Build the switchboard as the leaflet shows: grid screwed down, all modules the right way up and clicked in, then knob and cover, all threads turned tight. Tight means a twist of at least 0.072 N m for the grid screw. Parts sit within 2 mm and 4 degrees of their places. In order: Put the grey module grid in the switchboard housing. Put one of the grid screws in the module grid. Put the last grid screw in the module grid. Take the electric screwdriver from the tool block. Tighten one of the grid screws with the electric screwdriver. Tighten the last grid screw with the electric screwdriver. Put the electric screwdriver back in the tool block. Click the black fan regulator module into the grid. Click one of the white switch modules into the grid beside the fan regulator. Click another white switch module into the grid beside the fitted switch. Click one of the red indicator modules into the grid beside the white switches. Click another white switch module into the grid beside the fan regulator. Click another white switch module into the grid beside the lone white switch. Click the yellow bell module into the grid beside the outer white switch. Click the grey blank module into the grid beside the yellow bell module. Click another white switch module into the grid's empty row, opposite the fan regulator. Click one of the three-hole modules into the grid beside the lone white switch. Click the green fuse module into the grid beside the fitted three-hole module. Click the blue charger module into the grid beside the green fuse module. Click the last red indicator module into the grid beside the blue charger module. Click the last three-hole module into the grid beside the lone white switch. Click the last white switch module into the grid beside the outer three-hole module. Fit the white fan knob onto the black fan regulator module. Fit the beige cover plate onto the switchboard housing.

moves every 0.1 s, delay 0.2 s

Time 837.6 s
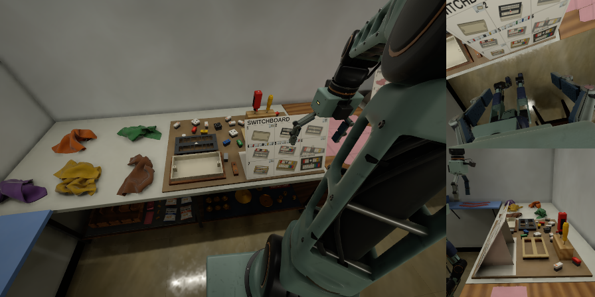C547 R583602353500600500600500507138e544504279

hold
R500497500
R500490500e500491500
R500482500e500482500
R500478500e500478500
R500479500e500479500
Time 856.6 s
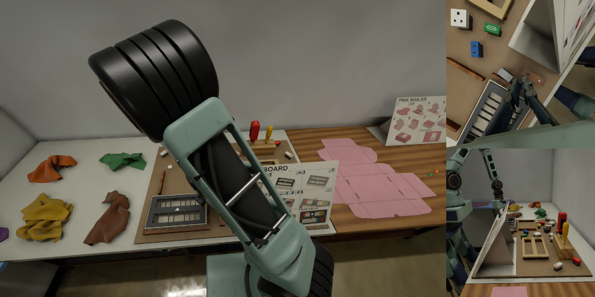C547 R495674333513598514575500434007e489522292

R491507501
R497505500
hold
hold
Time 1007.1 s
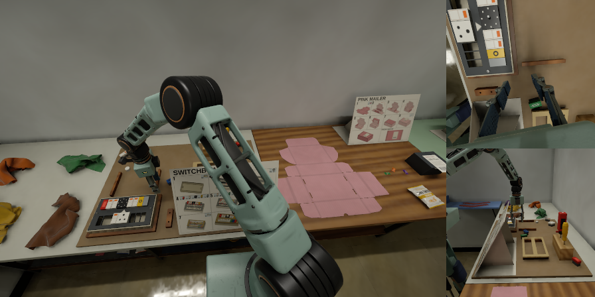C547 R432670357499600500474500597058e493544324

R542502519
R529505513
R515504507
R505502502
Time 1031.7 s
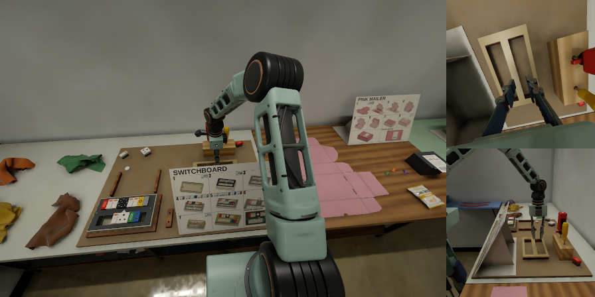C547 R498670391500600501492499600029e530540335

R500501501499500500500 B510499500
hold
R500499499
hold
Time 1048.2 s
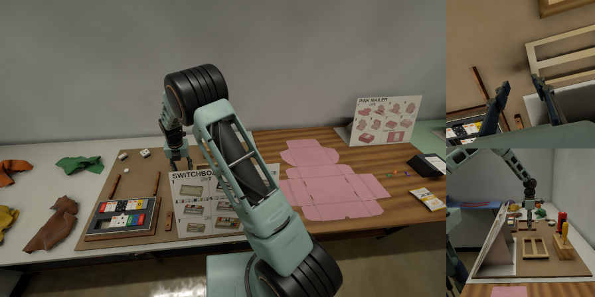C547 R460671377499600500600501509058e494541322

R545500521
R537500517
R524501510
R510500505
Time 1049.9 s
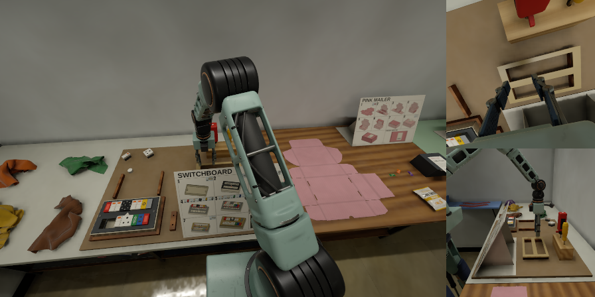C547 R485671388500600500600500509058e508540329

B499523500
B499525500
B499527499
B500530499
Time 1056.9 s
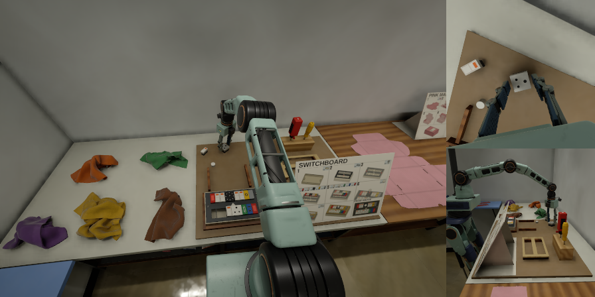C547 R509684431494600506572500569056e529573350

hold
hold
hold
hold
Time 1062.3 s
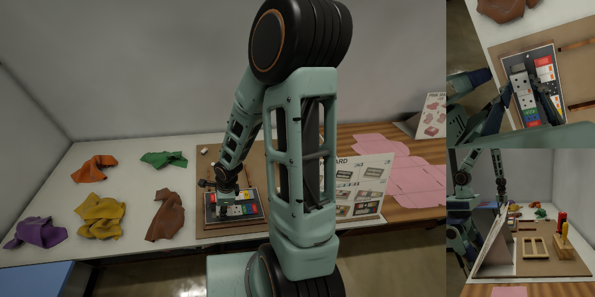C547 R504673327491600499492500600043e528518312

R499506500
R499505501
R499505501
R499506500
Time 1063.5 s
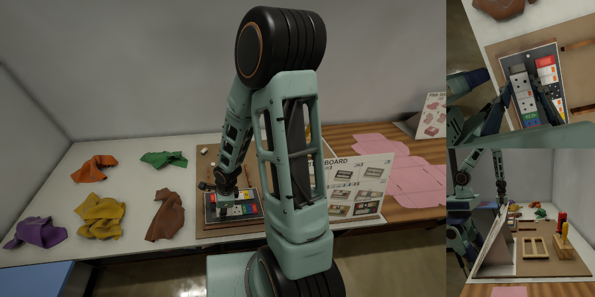C547 R504677327492600499491500600043e524521315

R499500501500500501510
hold
hold
R501500499
R501499499
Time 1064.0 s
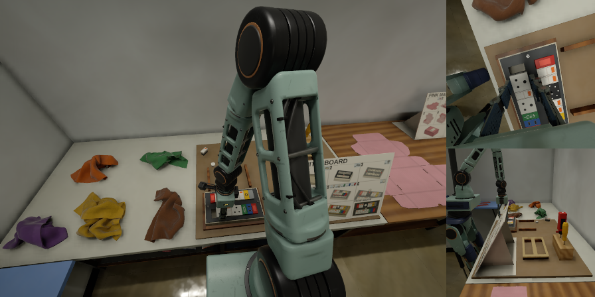C547 R504677327491600499491500600050e524521315

R500498500
R500497500
R499490503500501500500
R498484508500502500505
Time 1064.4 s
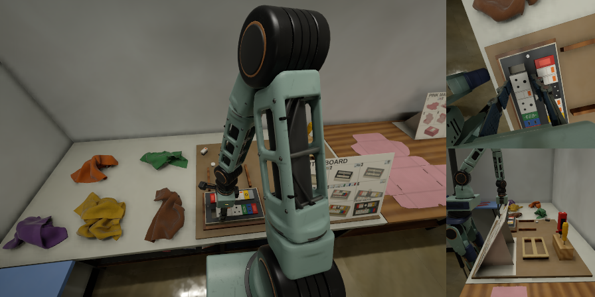C547 R504677327491600499491500600053e525521315

R494484523500505500500
R489490538499508500500
R485494550499510500500
R485497553500511500500
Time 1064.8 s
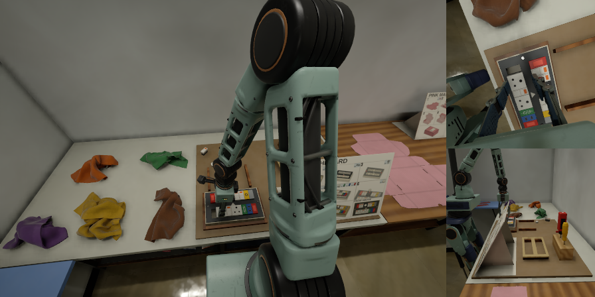C547 R502671332491600500495500600058e529518312

R485498554501511500500
R484498555501511500500
R484498555501511500500
R484497556501511500500
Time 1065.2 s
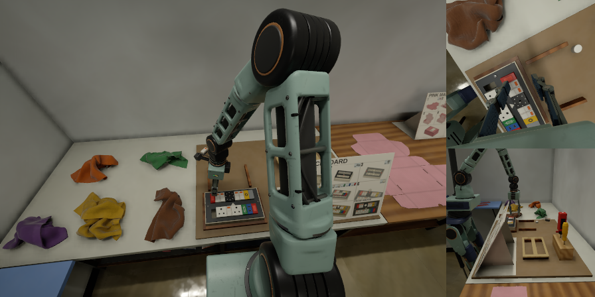C547 R496669355492600500512501599058e530524320

R484497556501511500500
R484498555501511500500
R484498555501511501500
R484498555501511501500
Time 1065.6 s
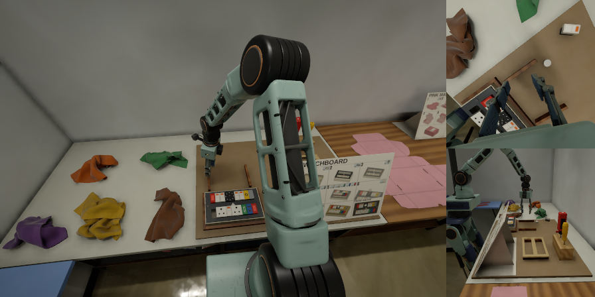C547 R490668376492600501526501596058e527533329

R484497556502511500500
R484498556502511500500
R484500552501510501500
R486502548502509501500
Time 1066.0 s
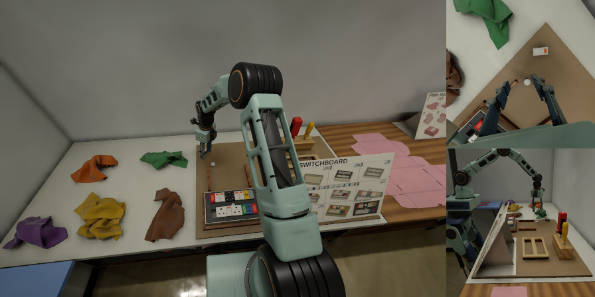C547 R483668404493600503544501590058e521547338

R490508534502507500500
R494512520502504500500
R497511509
R500505503
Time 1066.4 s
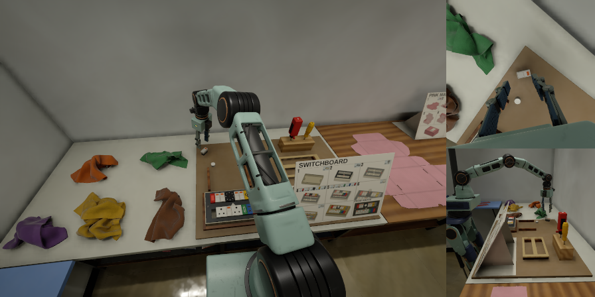C547 R477669423493600503556501583058e515566345

hold
R500500501
hold
hold
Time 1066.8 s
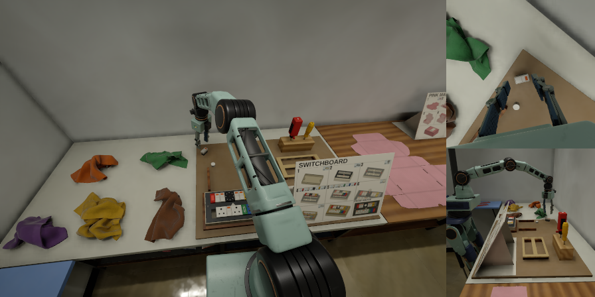C547 R477672425493600505557500582058e514570346

hold
R500502500
R500505500
R501513499
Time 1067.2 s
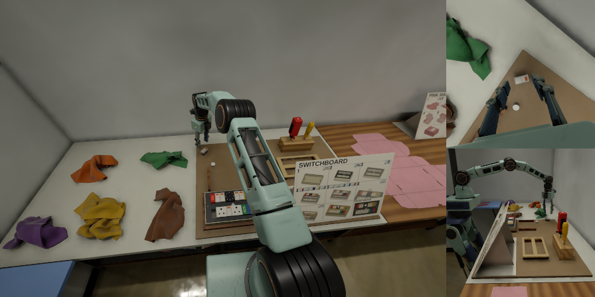C547 R477672425493600505557500582058e514570346

R502520499500501500500
R502522500
R501520500
R500513500
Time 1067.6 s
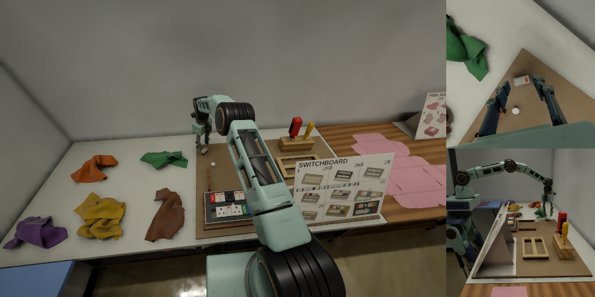C547 R477679425493600505558500582058e513573347

R500507500
hold
hold
R500500500500500500476
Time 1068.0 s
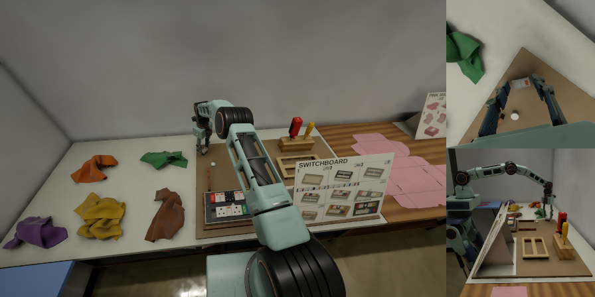C547 R477684425493600505558500582058e513577348

hold
hold
hold
hold
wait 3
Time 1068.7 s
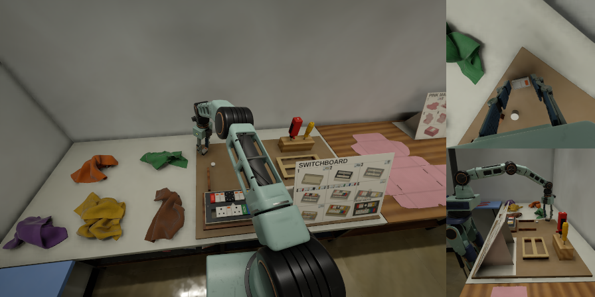C547 R477684425493600505558500582048e513577348

hold
hold
hold
hold
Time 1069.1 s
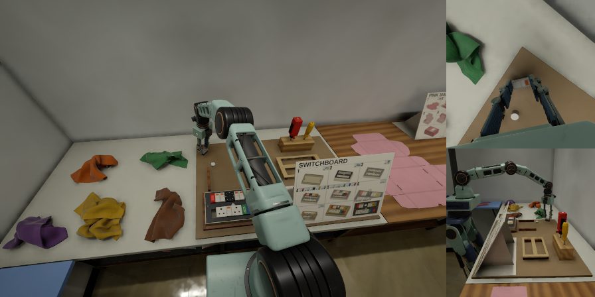C547 R477684425493600505558500582043e513577348

hold
R500499500
R500496497
R501491487500498500500
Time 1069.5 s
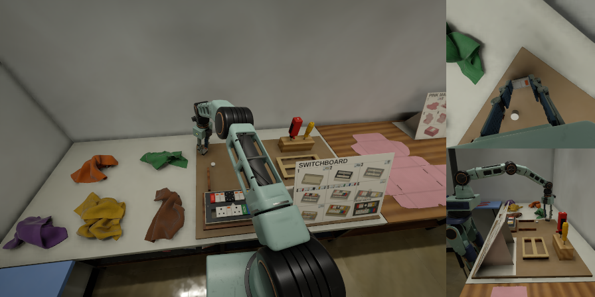C547 R477684425493600505558500582043e513577348

R502487474500495500500
R502487458499492500500
R502489446499489500500
R501490439499488499500
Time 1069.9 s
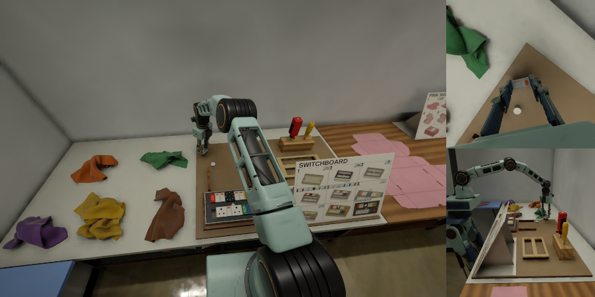C547 R478681421493600505556500583043e515567345

R501490438498488499500
R501491438498488499500
R502491437498488500500
R501491437498488500500
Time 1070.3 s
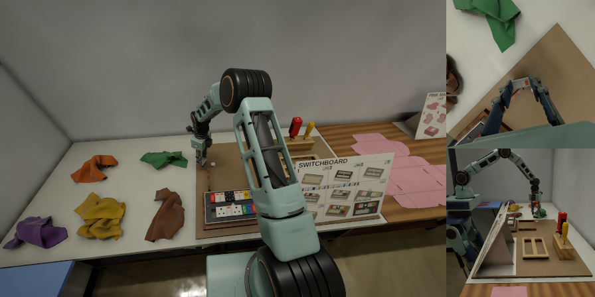C547 R478676398492600505541499591043e518545337

R502491438499488499500
R505491438499487499500
R509491439499487500500
R517491442498488500500
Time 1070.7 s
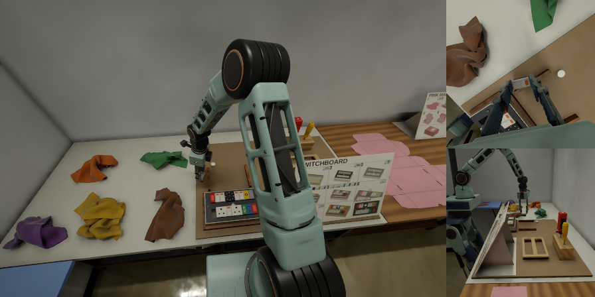C547 R478671367491600503522499598043e519531325

R524491445498488500500
R526493448499488500500
R525497453499490500500
R518506467499493499500
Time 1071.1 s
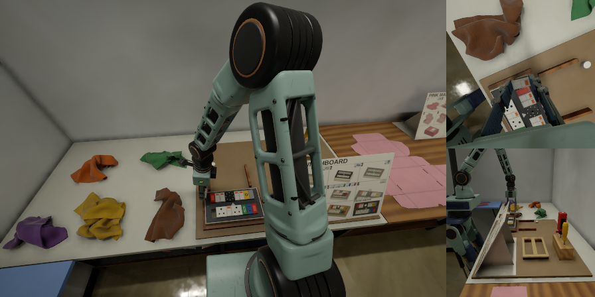C547 R485667341491600501503499600043e523519313

R509514483499496499500
R503513494
R501507498
R500502500
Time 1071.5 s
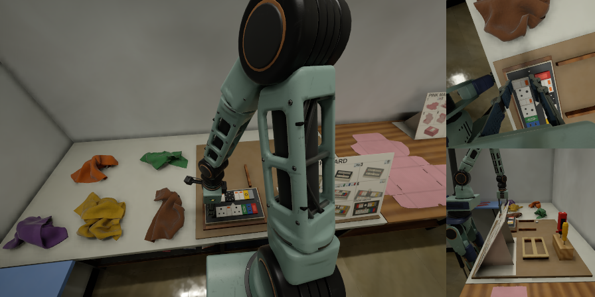C547 R493669326491600500491500600043e524516308

hold
hold
hold
hold
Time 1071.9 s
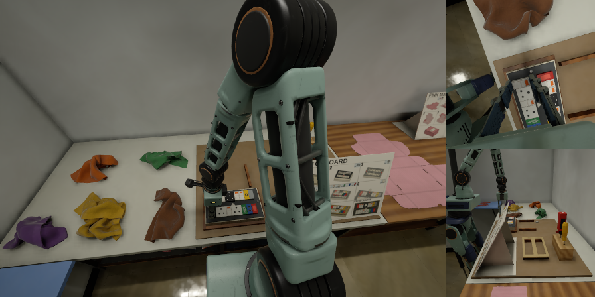C547 R493671326491600499491500600043e523517309

R501501500
R502504501
R502505501
R501505501500499500500
R501505500
R500506500
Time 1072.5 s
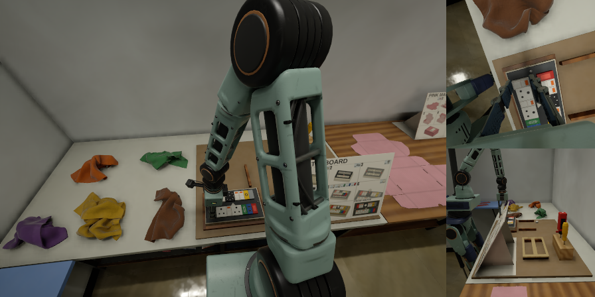C547 R493672326491600499491500600043e522518311

R500508500
R500500500
hold
hold
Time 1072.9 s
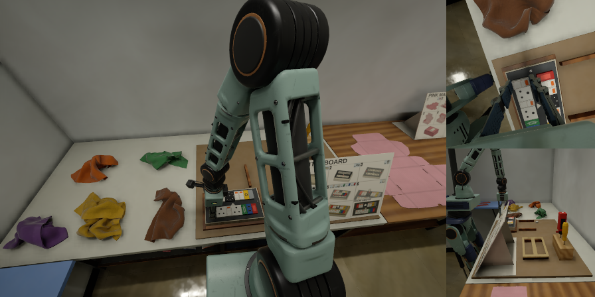C547 R493673326491600499490500600043e522519312

hold
hold
hold
R500499500
R500497500
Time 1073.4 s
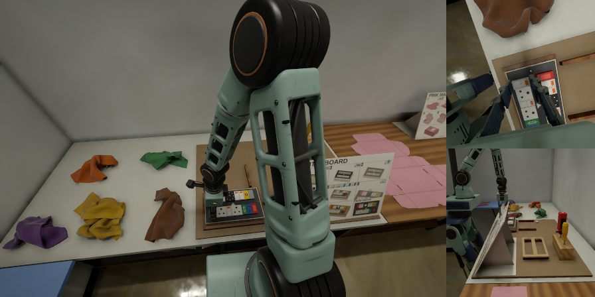C547 R494672326491600499490500600043e522519311

R500497500
hold
R499499500
R498499500
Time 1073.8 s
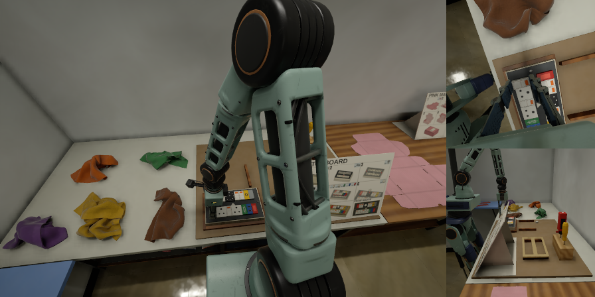C547 R494671326491600499490500600043e523518310

R499499500500501500500
hold
R500500500
hold
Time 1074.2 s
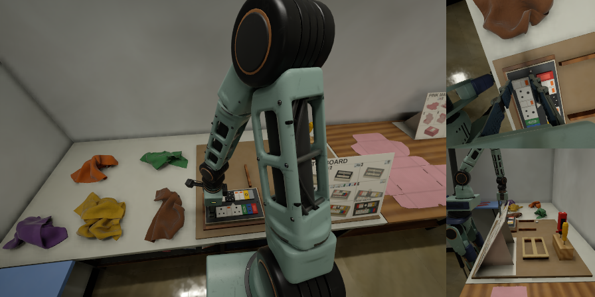C547 R493671326491600499491500600043e523518310

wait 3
R501501500
R501503500500499500500
R502505499
R501506500
